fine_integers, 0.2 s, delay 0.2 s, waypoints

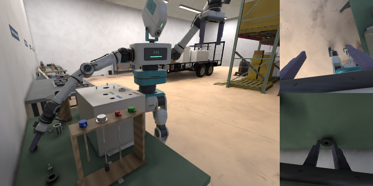R 276 -857 25, 0 -53 -85, 100 0 0, 34. L 455 208 586, 0 0 -100, 0 -100 0, 128. Base. Camera 1092 -501 522, -90 34 -28, 36 93 -2
27600,-85733,2547,19090,19080,-5465,3445,45535,20762,58624,-31415,2,-22,12800,0,0,0

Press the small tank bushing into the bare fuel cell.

27600,-85733,4047,18978,19078,-5403,2416,45457,20815,58671,-31414,2,-22,12800,-6,-6,-2
